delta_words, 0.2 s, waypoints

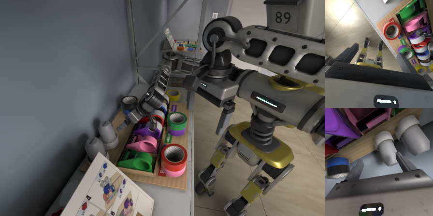R -169 467 511, -68 73 12, -35 -17 -92, 92. L 118 262 315, 0 100 0, -50 0 87, 110. Base. Camera 605, 0 59 80, 100 -1 0

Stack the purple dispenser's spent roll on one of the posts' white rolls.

R right 23 up 14 away 7 tipnear 6 cw 5 tipright 4 L right 0 B500500500
